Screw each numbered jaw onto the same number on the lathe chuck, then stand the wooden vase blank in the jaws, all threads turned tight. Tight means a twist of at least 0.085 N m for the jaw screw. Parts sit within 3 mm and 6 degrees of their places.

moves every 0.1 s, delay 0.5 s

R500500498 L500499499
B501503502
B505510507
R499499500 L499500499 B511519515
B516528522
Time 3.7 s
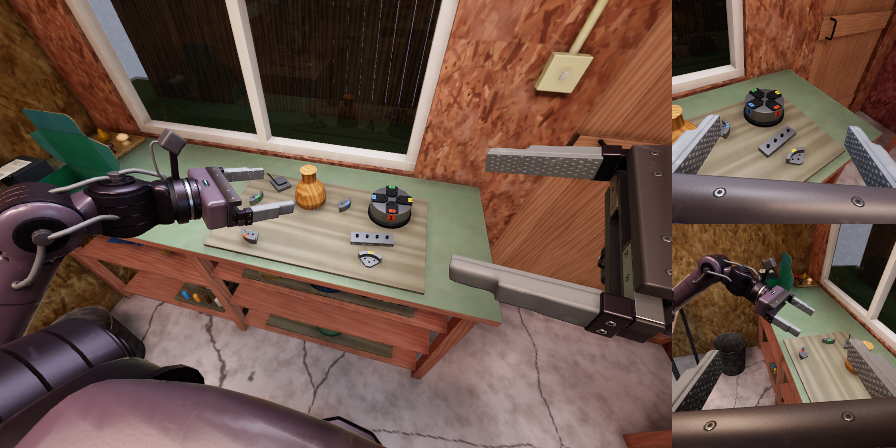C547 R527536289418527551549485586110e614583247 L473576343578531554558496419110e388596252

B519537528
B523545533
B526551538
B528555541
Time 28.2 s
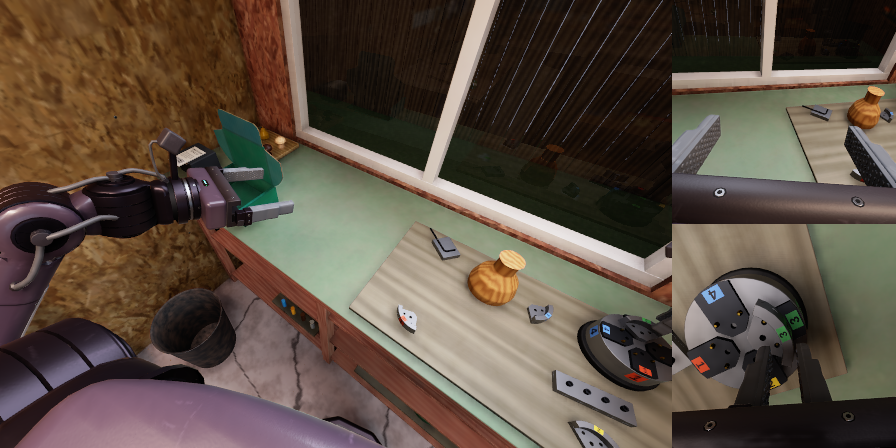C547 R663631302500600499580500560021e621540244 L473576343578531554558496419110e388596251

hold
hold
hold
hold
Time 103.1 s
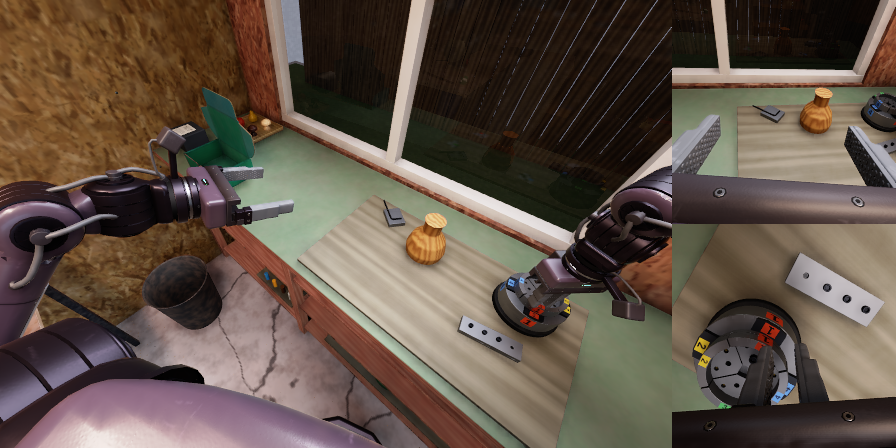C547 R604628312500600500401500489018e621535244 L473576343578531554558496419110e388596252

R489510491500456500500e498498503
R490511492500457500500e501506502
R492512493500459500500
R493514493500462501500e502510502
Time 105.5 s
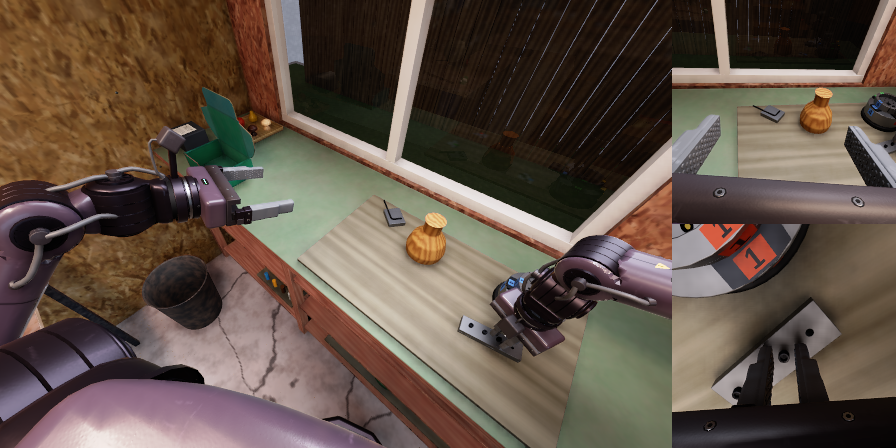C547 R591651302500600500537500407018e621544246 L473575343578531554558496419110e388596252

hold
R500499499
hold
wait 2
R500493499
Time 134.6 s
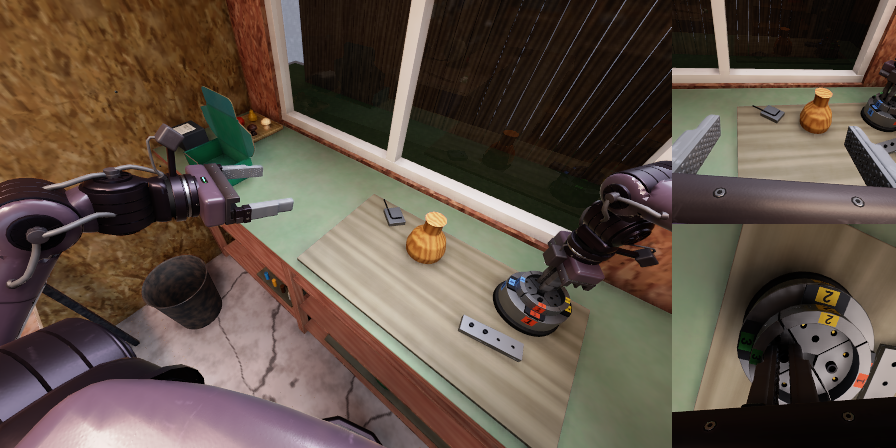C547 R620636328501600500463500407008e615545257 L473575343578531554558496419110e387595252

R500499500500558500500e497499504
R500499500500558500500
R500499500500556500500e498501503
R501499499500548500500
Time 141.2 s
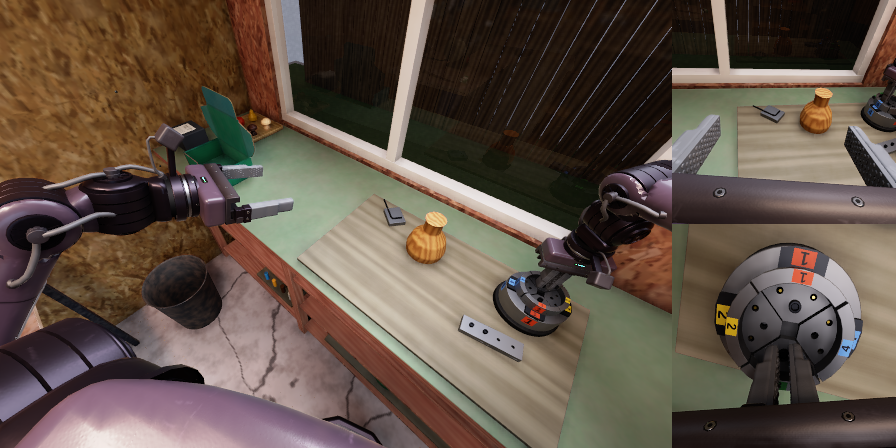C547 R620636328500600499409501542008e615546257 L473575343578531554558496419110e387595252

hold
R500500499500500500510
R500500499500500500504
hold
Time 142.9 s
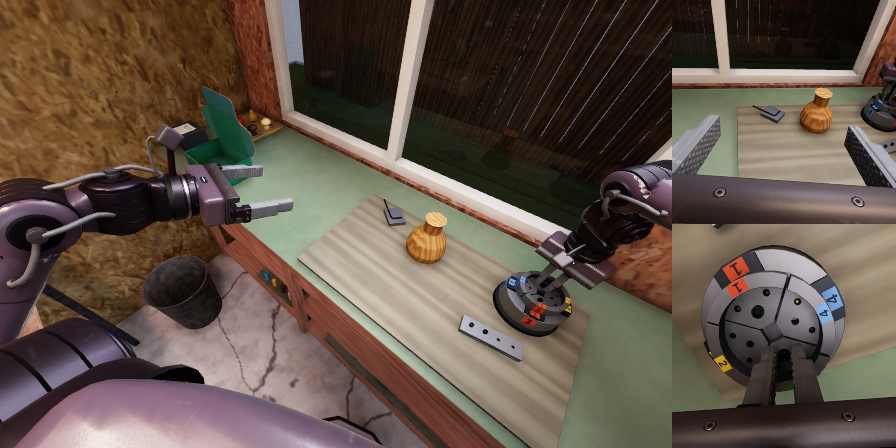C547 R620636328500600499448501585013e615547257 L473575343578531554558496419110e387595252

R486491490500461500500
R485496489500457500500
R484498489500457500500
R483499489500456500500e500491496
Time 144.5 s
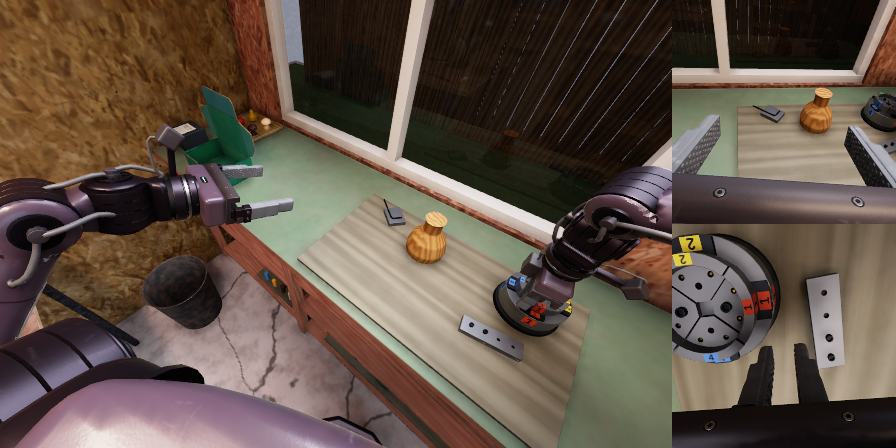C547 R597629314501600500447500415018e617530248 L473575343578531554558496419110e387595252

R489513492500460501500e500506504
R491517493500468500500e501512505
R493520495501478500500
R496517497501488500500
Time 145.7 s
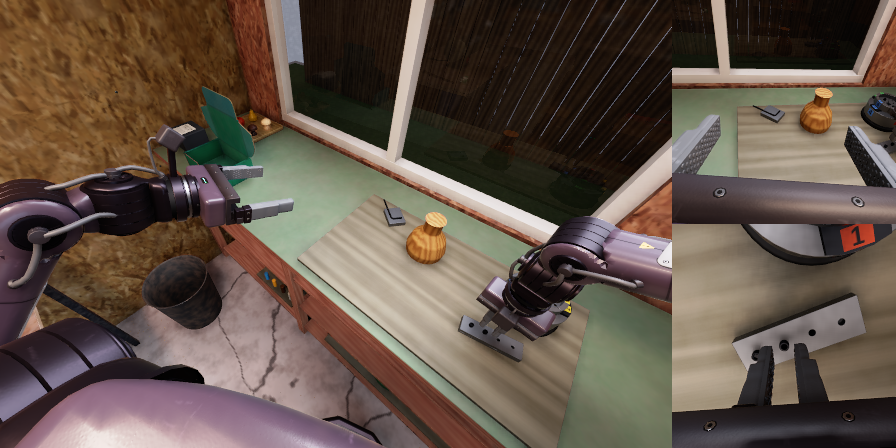C547 R584645306500600500567500425018e618538251 L473575343578531554558496419110e388595252

R500511499
R500509499
R500505498
R500502499
hold
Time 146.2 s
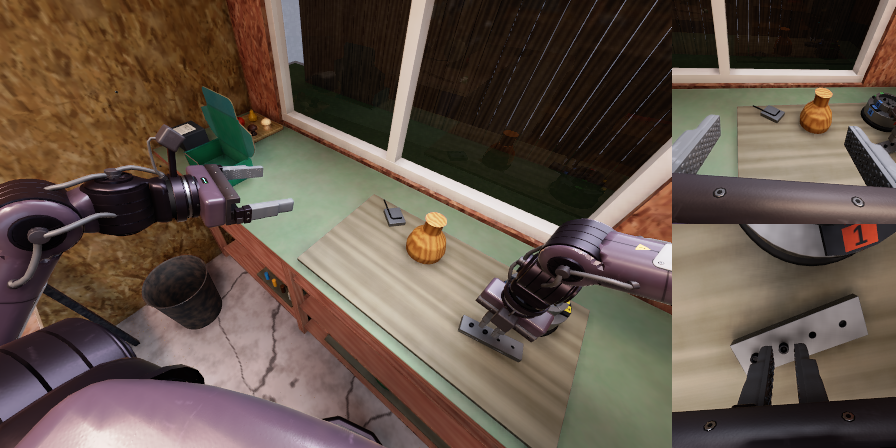C547 R585647306500600500566500425018e618539251 L473575343578531554558496419110e388595252

hold
R501499499500500500482
hold
hold
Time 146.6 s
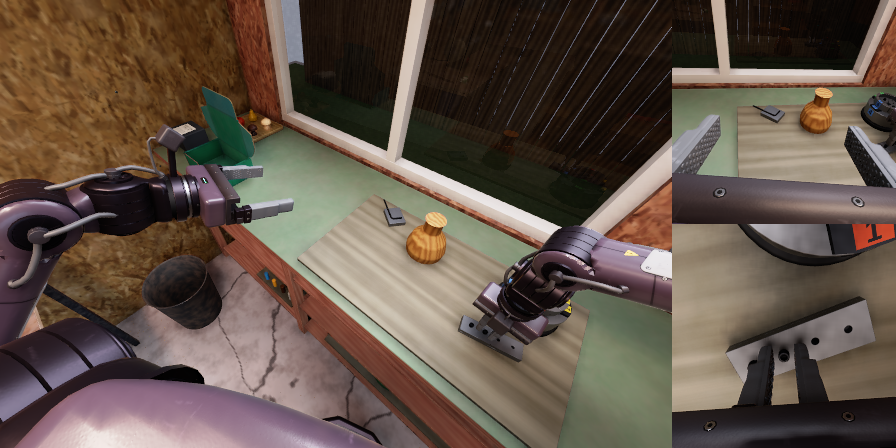C547 R584651306500600500566500425018e618541252 L473575343578531554558496419110e388595252

hold
hold
hold
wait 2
R500494499
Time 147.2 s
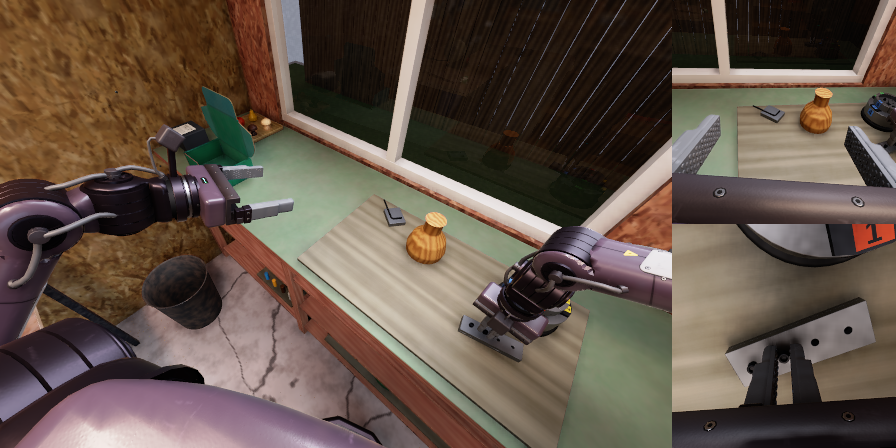C547 R585651306500600500566500425009e618541253 L473575343578531554558496419110e388595252

R500487499500499500500
R503478500500492500500
R507472501500482500500
R511473503500471500500e501489493
R515477504500463500500e501491493
R519480506500461500500
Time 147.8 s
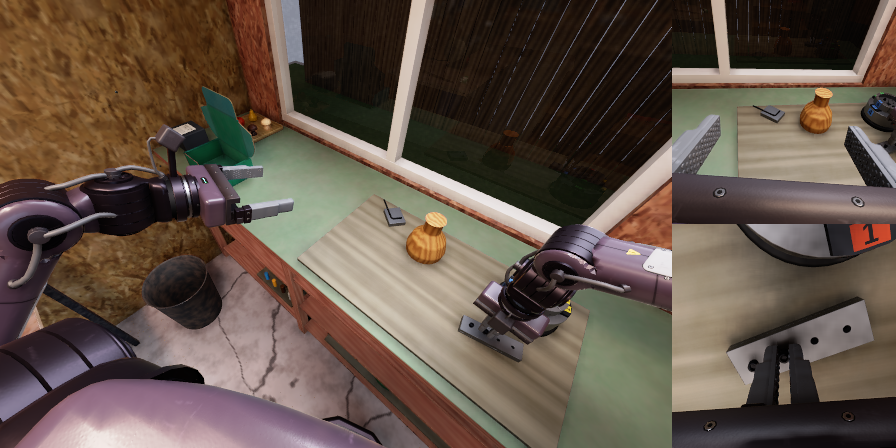C547 R585649306500600500566500425008e618541252 L473575343578531554558496419110e387595252

R521482507500460500500
R522484507500459500500e501496496
R522484507500459500500
R523486507500459500500
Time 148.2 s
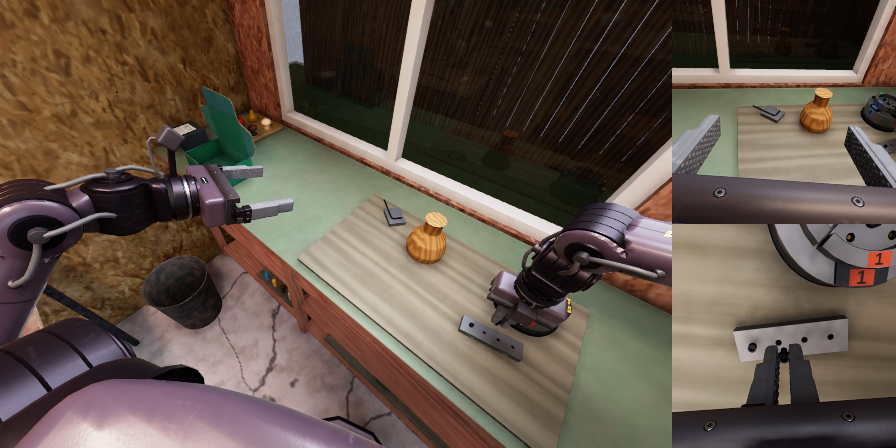C547 R588638308500600500588500452008e619536249 L473575343578531554558496419110e388595252

R524487508500459500500
R525489508500459500500e498498503
R524490508500459500500
R524493507500459500500
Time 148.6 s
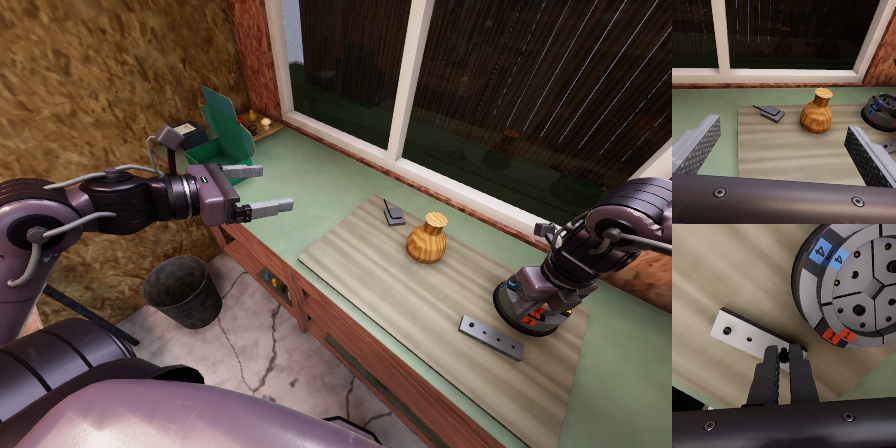C547 R597630311500600500599500511008e619532246 L473575343578531554558496419110e388595252

R524495507501460500500e498503506
R521498506501464500500
R518502505500470500500
R513508504500479499500
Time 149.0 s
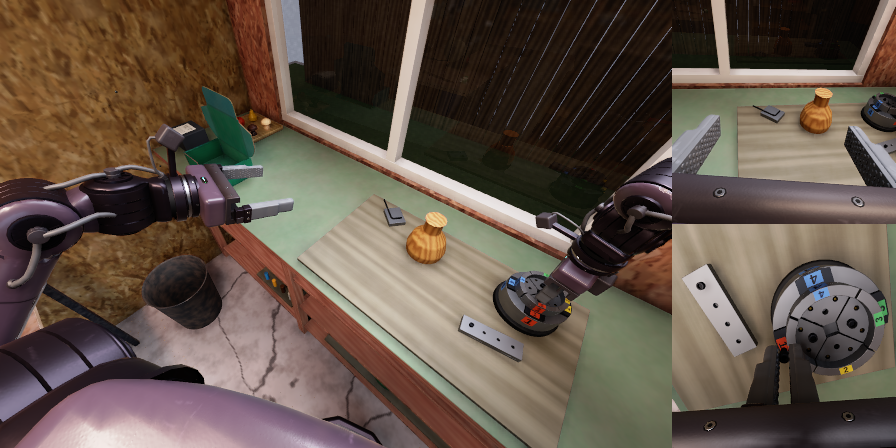C547 R608625315499600500574501567008e618529246 L473575343578531554558496419110e388595252

R508515502500487499500
R504514501500494500500
R501511500
hold
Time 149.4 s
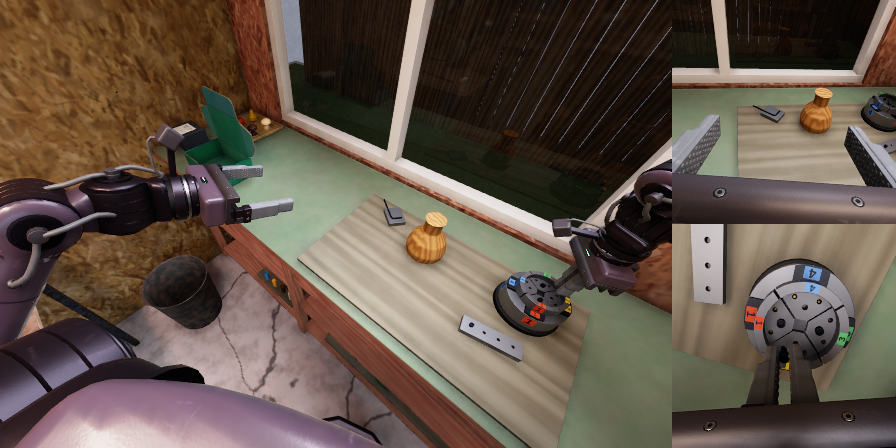C547 R618623319499600500527500596008e617529247 L473575343578531554558496419110e387595252

R500501498
hold
hold
hold
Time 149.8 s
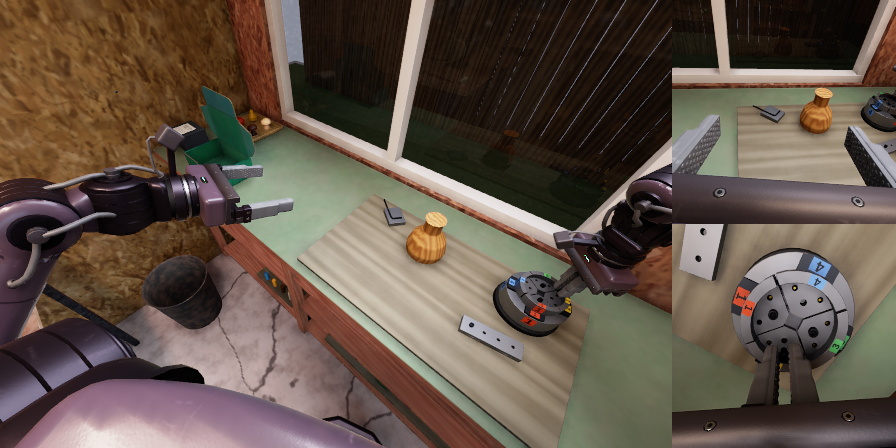C547 R621630320500600499510501600008e616531251 L473575343578531554558496419110e387595252

R499502499
R499504499
R500504499
R500503499
R500503499
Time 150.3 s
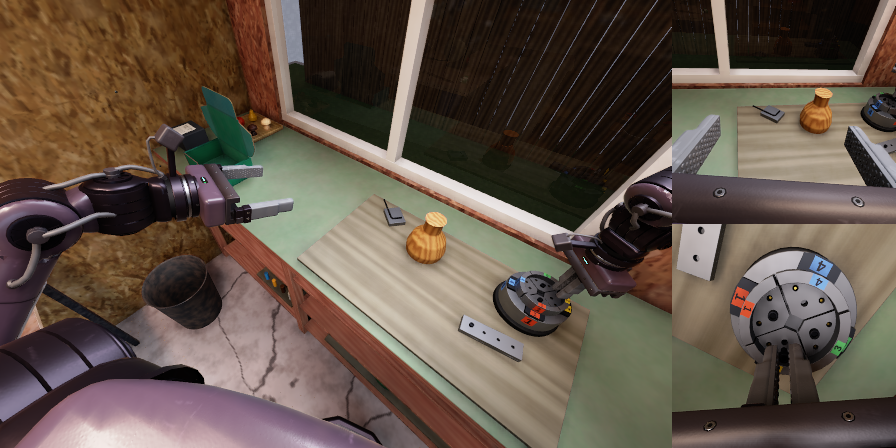C547 R621630320500600499510501600008e616532251 L473575343578531554558496419110e387595252

R500504499
R500504498
R499505498
R499505498
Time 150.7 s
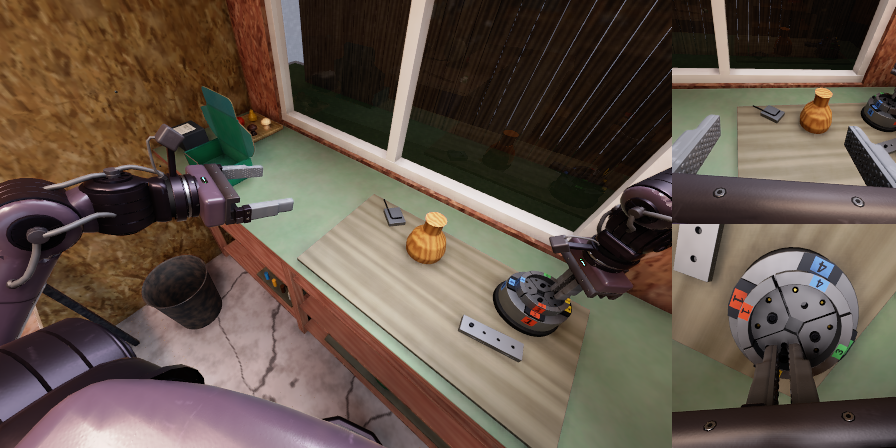C547 R621632320500600499510501600008e616532251 L473575343578531554558496419110e387595252

R500504499
R500503499
R500503499
hold
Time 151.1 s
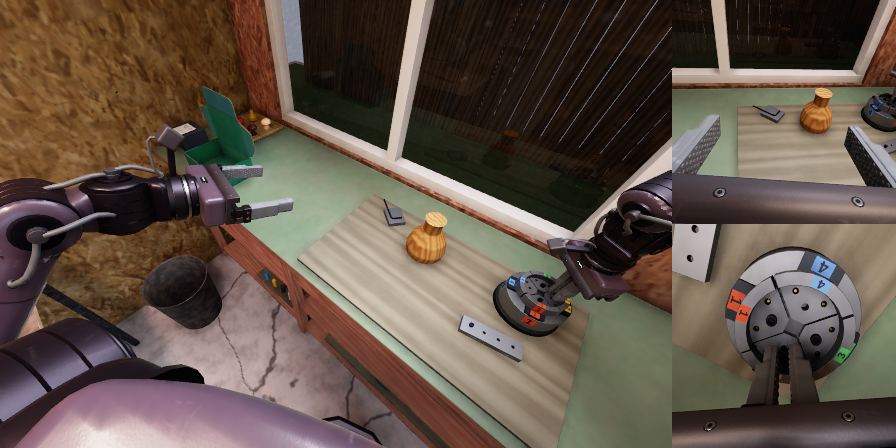C547 R621634320500600499510501600008e616533251 L473575343578531554558496419110e387595252

hold
R500502498
hold
R500502498500502500500
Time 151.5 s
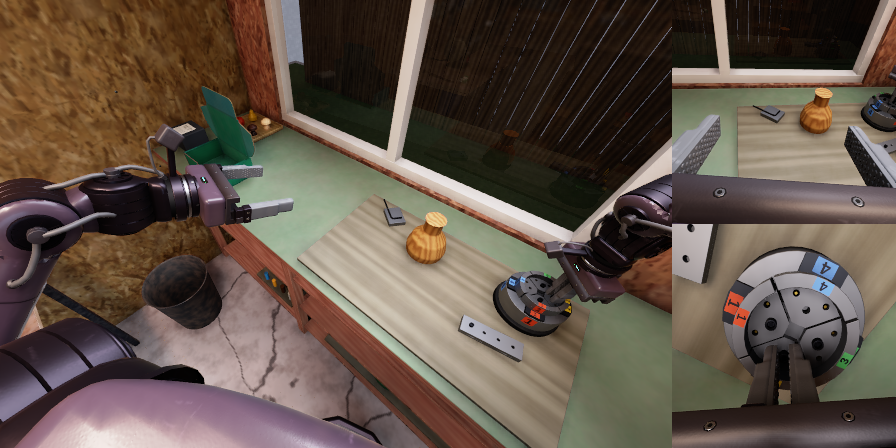C547 R621636320500600500510500600008e616534252 L473575343578531554558496419110e387595252

R500501499500514500500e503510500
R501501499500529500500
R501501499500544500500
R501501498500554500500
R501501498500558500500
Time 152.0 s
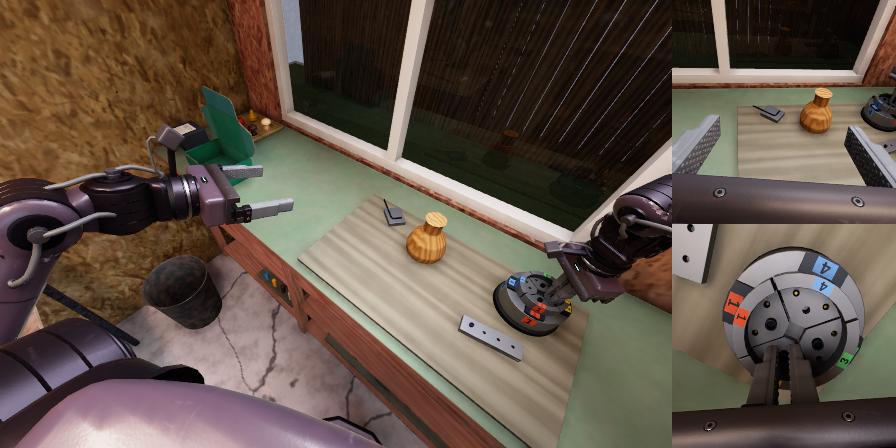C547 R621636320500600500511500599008e616534252 L473575343578531554558496419110e388595252

R501501498500558500500e501509501
R501501498500559500500
R500501498500559500500
R500501498500559500500
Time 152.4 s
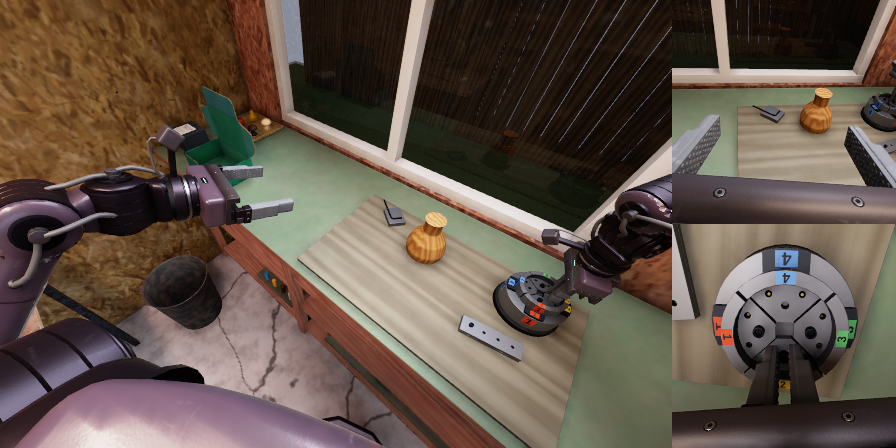C547 R621636320500600500566500575008e619540250 L473575343578531554558496419110e388595252

R500501498500559500500e500505501
R500501498500559500500e499500502
R499501498499559500500e499501502
R499501498499558500500e499501502
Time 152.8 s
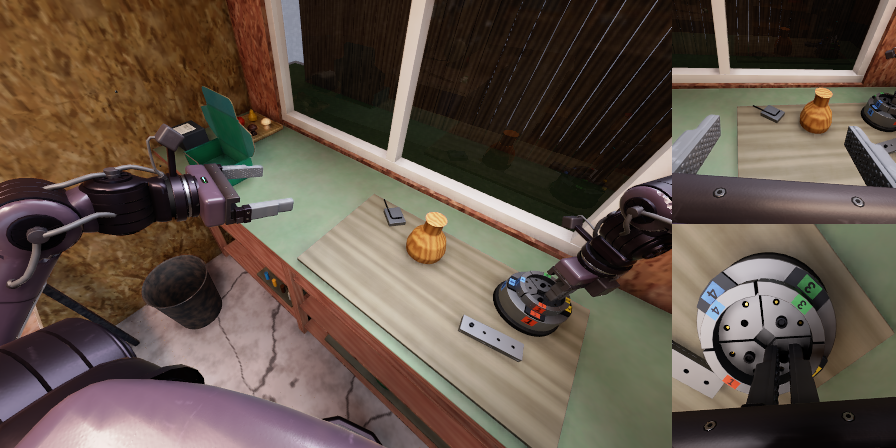C547 R622635320500600500600500508008e619542250 L473575343578531554558496419110e387595252

R499501498500558500500e499501502
R499501498500559500500e498501504
R499501498499559500500e498501504
R499501499500558500500e498501504
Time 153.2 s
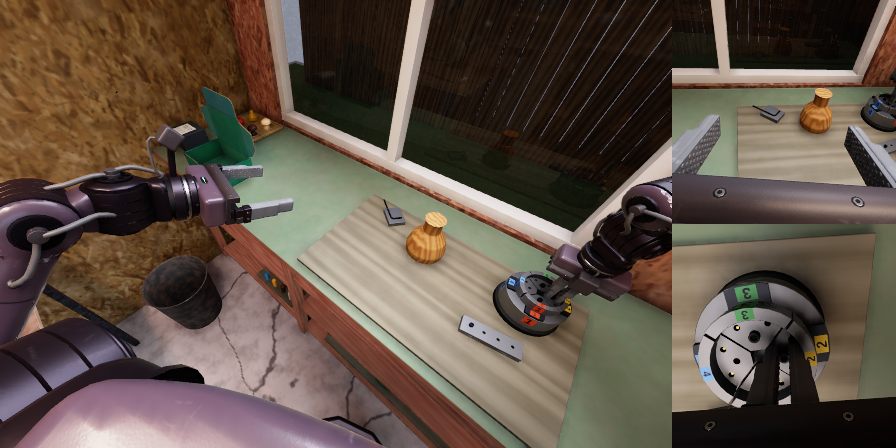C547 R622636320500600501569500428008e620545249 L473575343578531554558496419110e387596252

R499501499500557500500e498498503
R499501499500549500500
R499501499500538500500e499501502
R499501500500521500500
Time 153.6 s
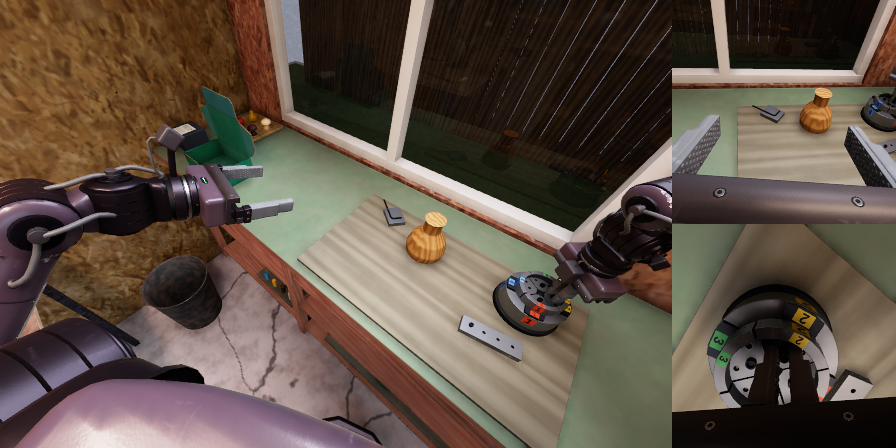C547 R622636320501600500477500403008e620545249 L473575343578531554558496419110e387595252

R499501500500507500500
hold
hold
R500500499
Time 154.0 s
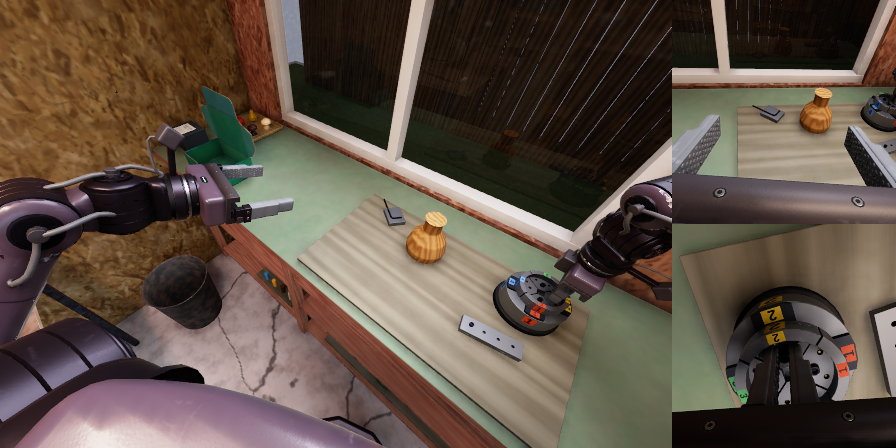C547 R622635320501600500418501442008e620544250 L473574343578531554558496419110e387595253

hold
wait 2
R500499499
hold
hold
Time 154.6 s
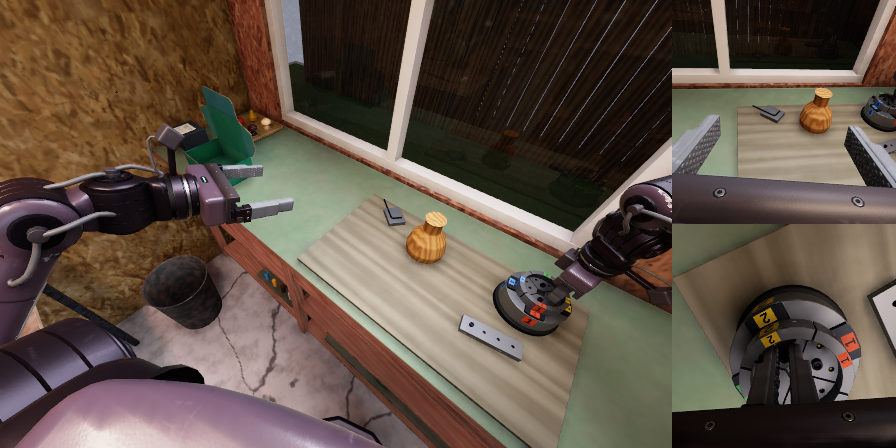C547 R622635320501600500415501448008e620544250 L473575343578531554558496419110e387595253

hold
R500499499500500500510
R500499499500500500505
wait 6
R499499499500497500500
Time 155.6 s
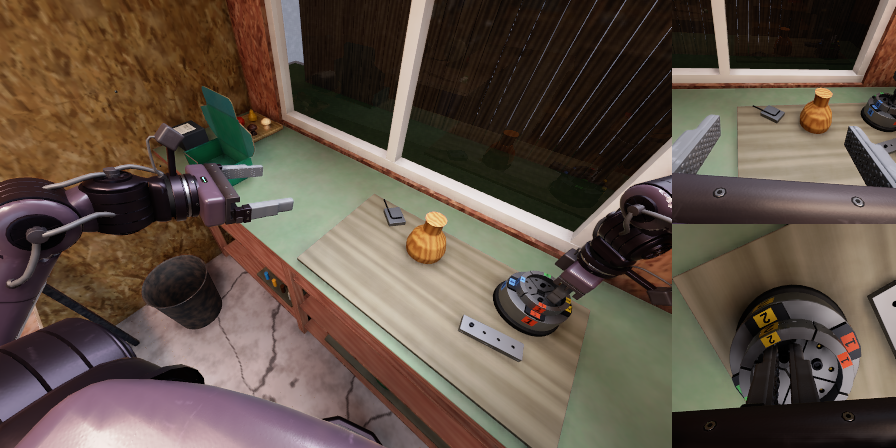C547 R621635320501600500415500447018e620544249 L473574343578531554558496419110e387595252

R499496499500485500500
R499492499500471500503
R499491499500458501500
R500492500501449501500
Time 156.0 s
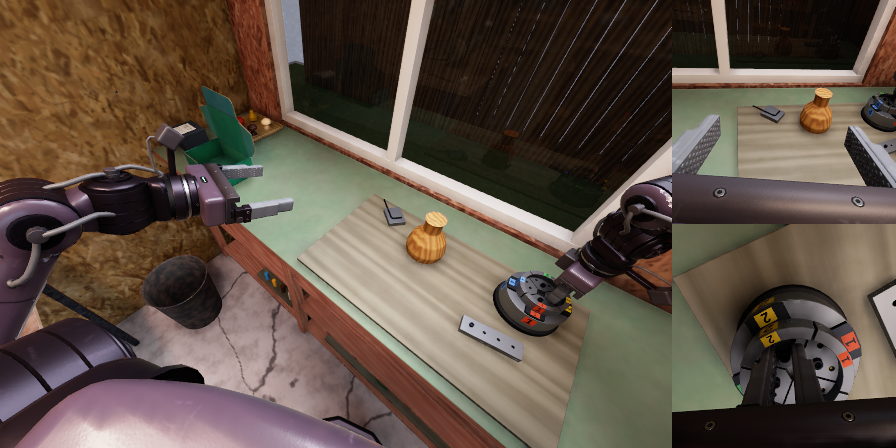C547 R622635320501600500415500448013e620544249 L473575343578531554558496419110e387595252

R500495499501446500500e496487503
R499497499500445500500
R499498500500445500500
R499499500501445500500
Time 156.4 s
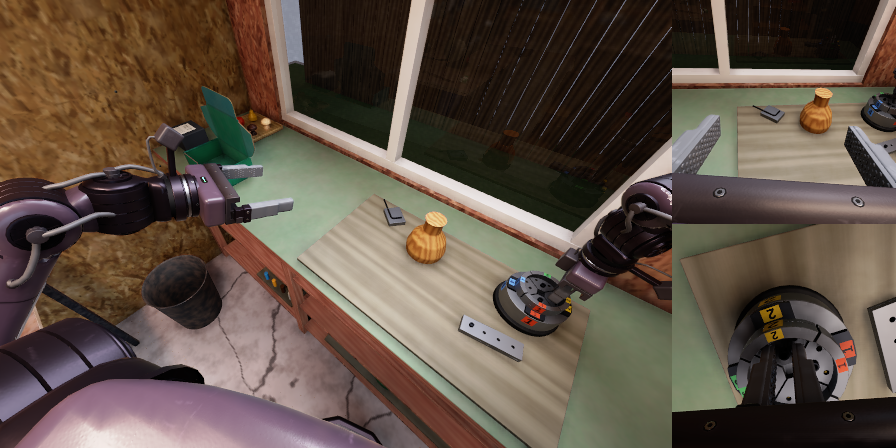C547 R621634320501600500429500430013e619543249 L473575343578531554558496419110e387595252

R499500499501445500500e498496502
R499500498500445500500
R499500498500445500500e499502503
R499499499500445500500
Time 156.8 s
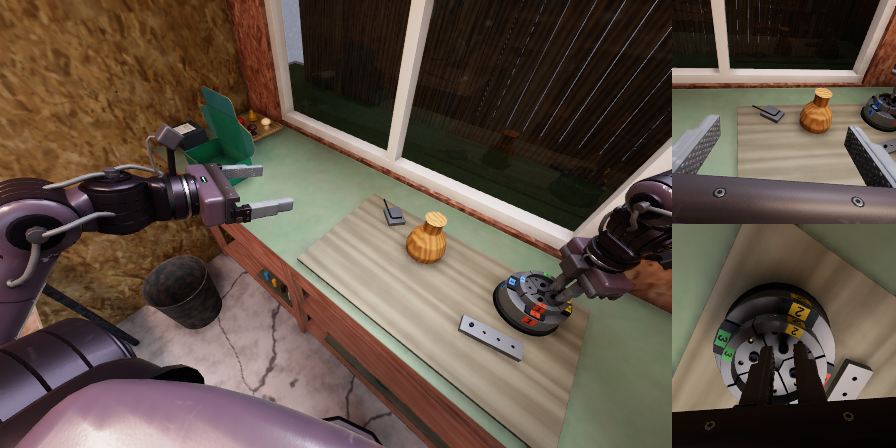C547 R621632320500600500502500400016e618537250 L473574343578531554558496419110e387595253

R500499499500445500500e499502502
R499499500501445500500
R500501498500445500500e499502503
R500501499500445500500e500504502
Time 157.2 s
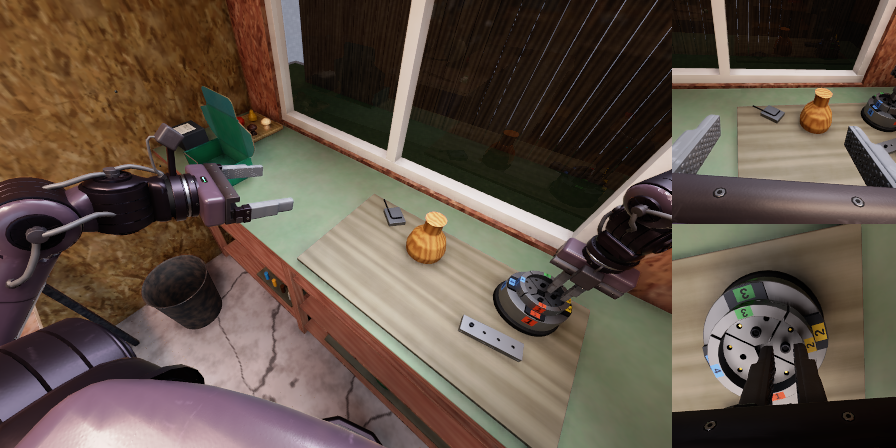C547 R621632320500600500582500443016e618535250 L473574343578531554558496419110e387595252

R500507498500445500500e499506505
R501510498500447500500e500509504
R502508499500457500500e499505504
R502504498500469500484
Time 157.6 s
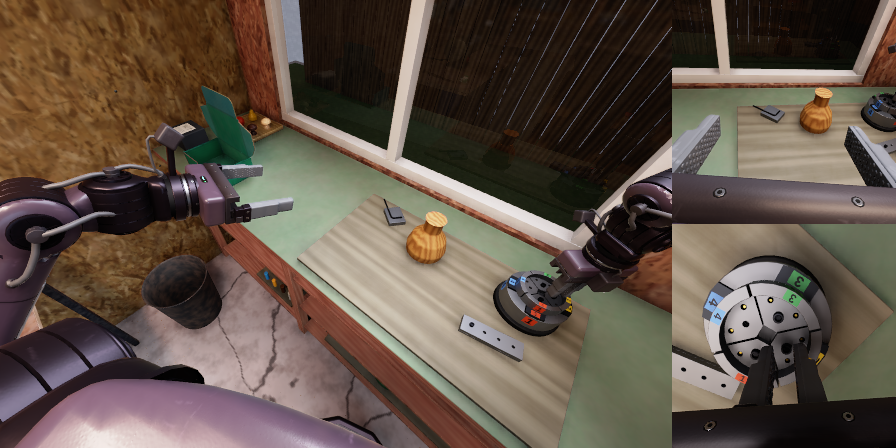C547 R621632320500600500599500512016e617535250 L473574343578531554558496419110e387595253

R500500499500483500500
hold
hold
hold
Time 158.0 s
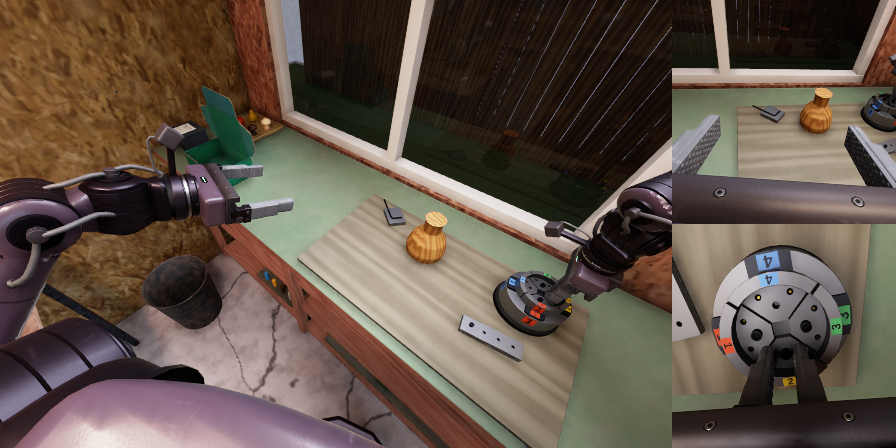C547 R621634320500600500558500582016e618537251 L473575343578531554558496419110e387595252

hold
R500500499500503500500
R500500499500515500500
R500500499500530500500
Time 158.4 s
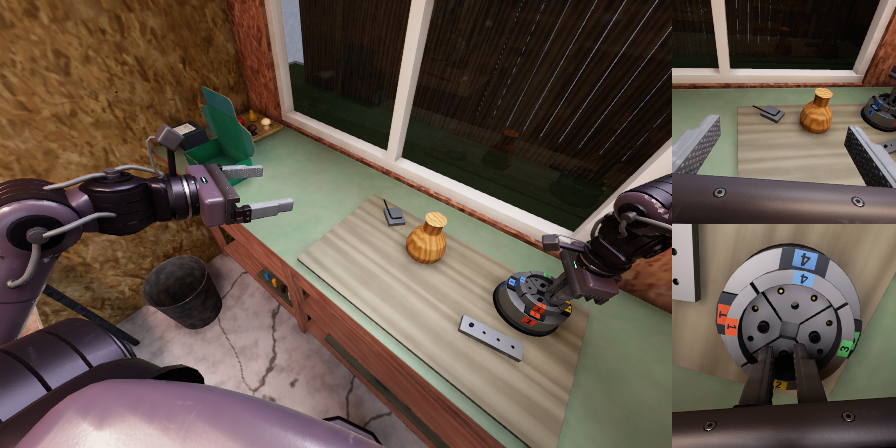C547 R621636320500600499531501595010e617537251 L473575343578531554558496419110e387595252

R500500499500543500500
R500500499500551500500
R500500499500553500500
R500500498500554500500
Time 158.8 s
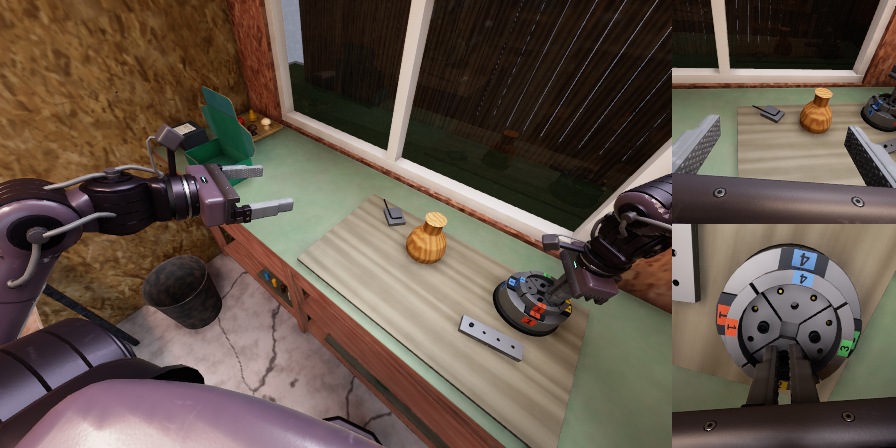C547 R621636320500600499536501593009e618538251 L473575343578531554558496419110e387595252

R500500498500555500500
R500500498500555500500e501508500
R500500499500554500500e499501502
R500500499500554500500
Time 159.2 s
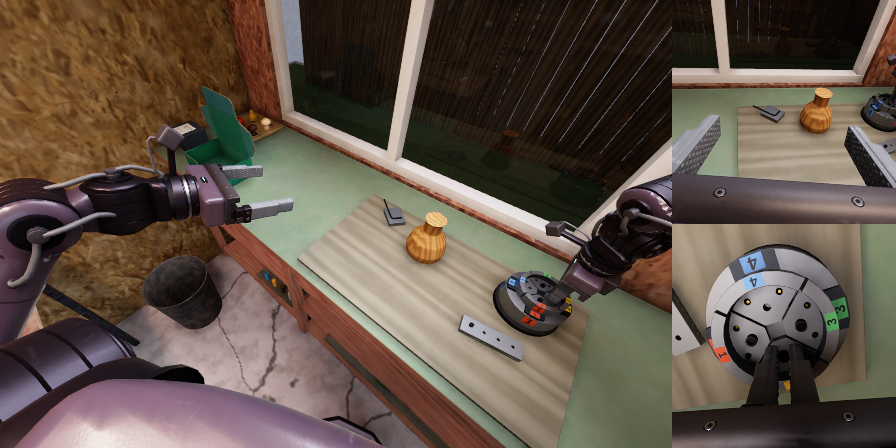C547 R621636320500600500587500550009e619542250 L473575343578531554558496419110e387595252

R500500499500555500500e499498501
R500500499500555500500
R500500499500555500500e499501502
R500500499500555500500e498500504
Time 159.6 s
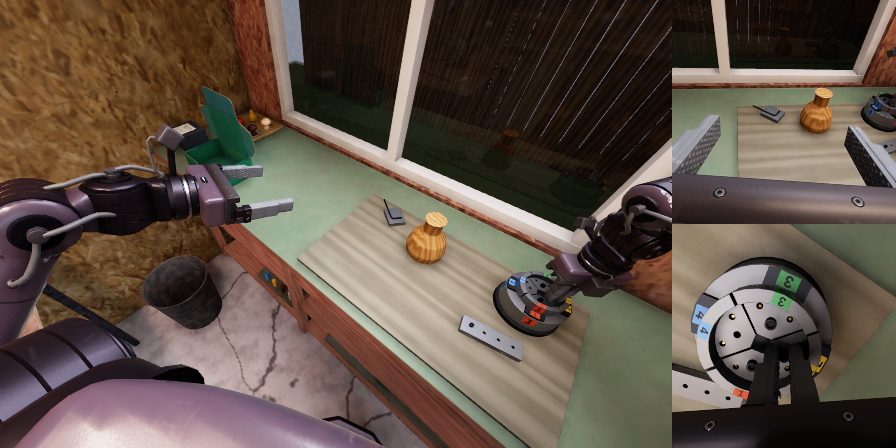C547 R621636320499600500598501479009e620545249 L473575343578531554558496419110e387595252

R500500499499554500500e498500504
R500500499500554500500e498500504
R500500499500555500500e498500504
R500500499499553500500e498498503
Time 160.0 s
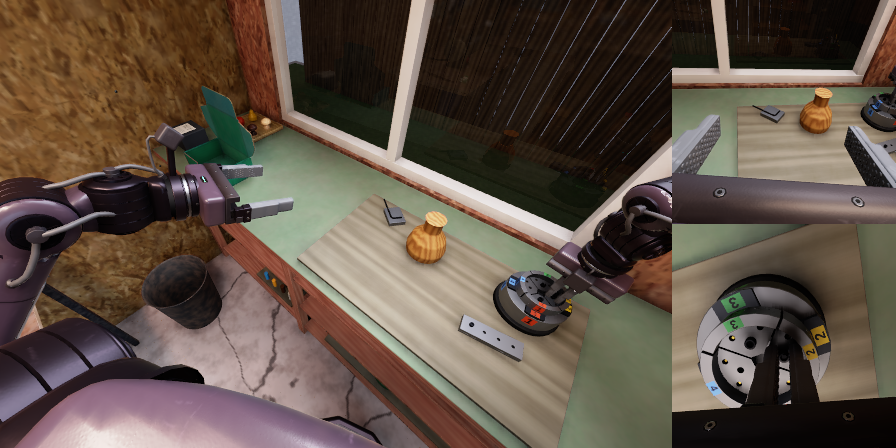C547 R622635320500600501551501414009e620544249 L473574343578531554558496419110e387595253

R500500499500544500500
R500500499500533500500
R500500499500518500500
hold
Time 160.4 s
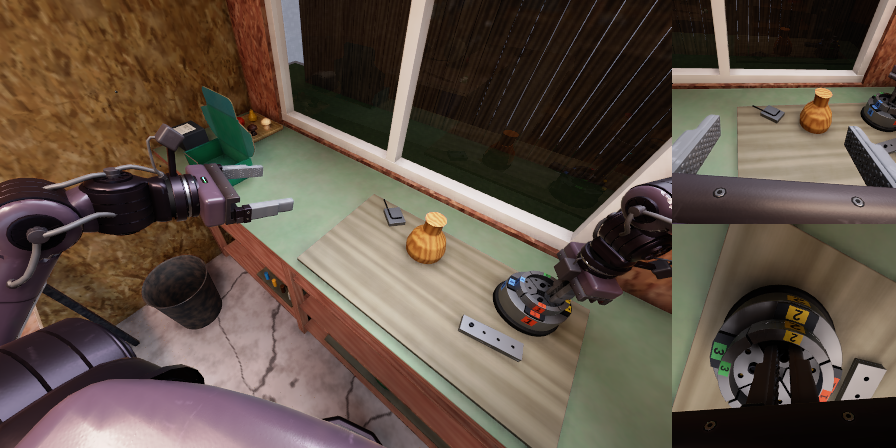C547 R622636320500600501460501408009e620544249 L473575343578531554558496419110e387595253

hold
R500500499500500500510
R500500499500500500504
hold
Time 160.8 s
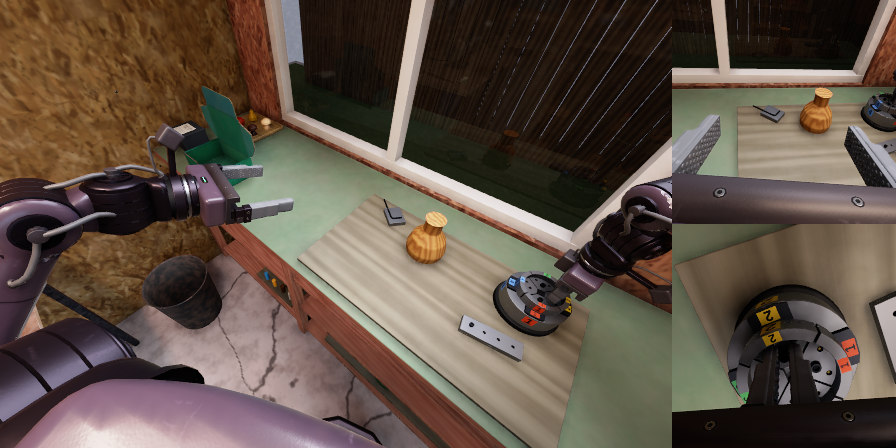C547 R622636320500600500416500446009e620545249 L473575343578531554558496419110e387595253

hold
hold
hold
R500498499500497500500
R499494499500485500500
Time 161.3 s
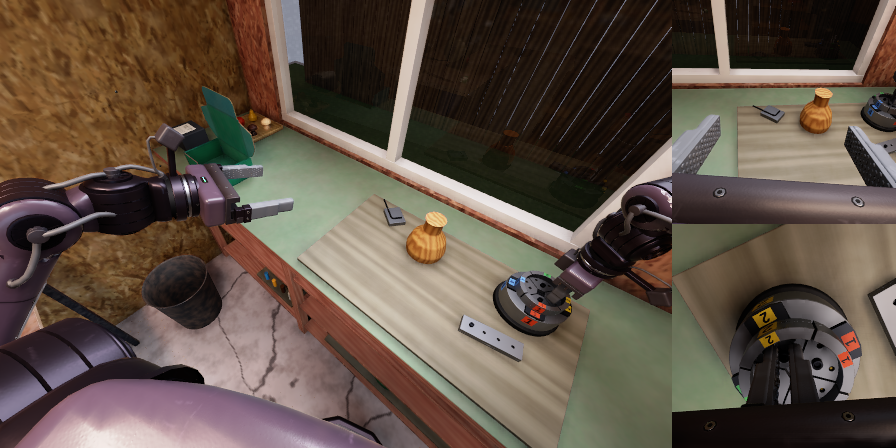C547 R621636320500600500415500448018e620545249 L473575343578531554558496419110e387595253

R499491499500472500504
R500490499500458500500e497488502
R500491499500449500500e496486503
R499494499500446500500e496489504
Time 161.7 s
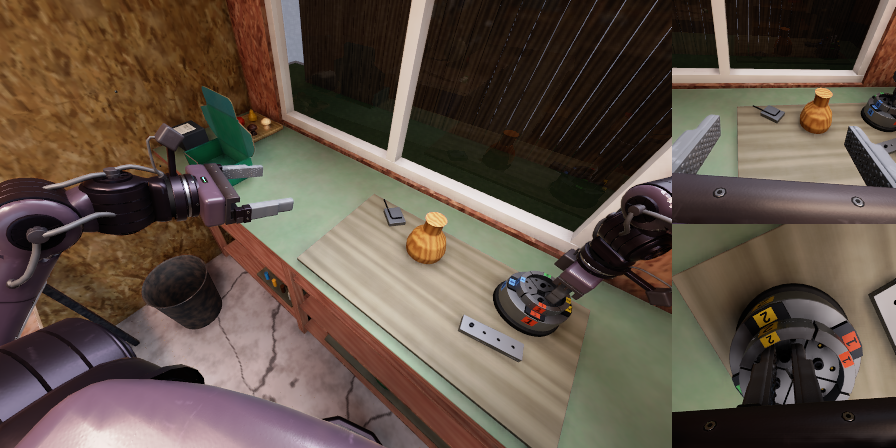C547 R622636320500600500415500448013e620545249 L473575343578531554558496419110e387595252

R499498499500445500500e497491502
R499499499500445500500
R499499499501445500500
R499499499501445500500
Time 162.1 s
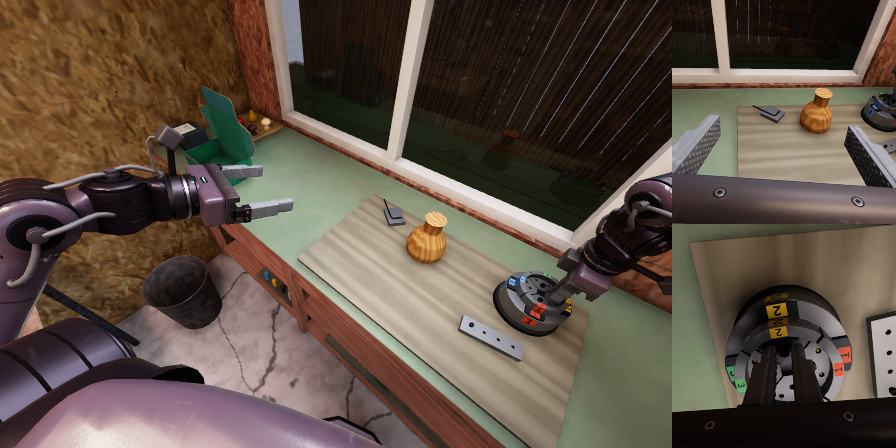C547 R622633320500600500442500418013e619542249 L473574343578531554558496419110e387595252

R500500499500445500500
R500499500500445500500e498501504
R499499499500445500500
R499500498500445500500e499501502
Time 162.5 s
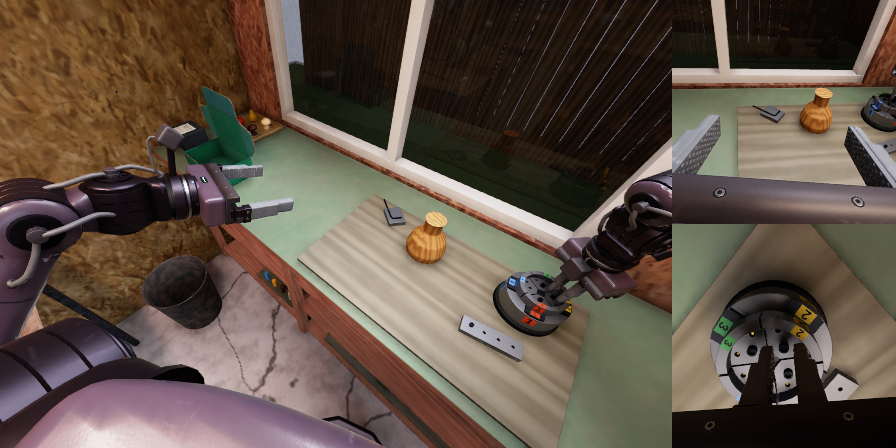C547 R621632320500600500532500405017e618537249 L473575343578531554558496419110e387595252

R499499499500444500500
R499500499500445500500e499502503
R499501499500445501500
R501508498500445501500e500507503
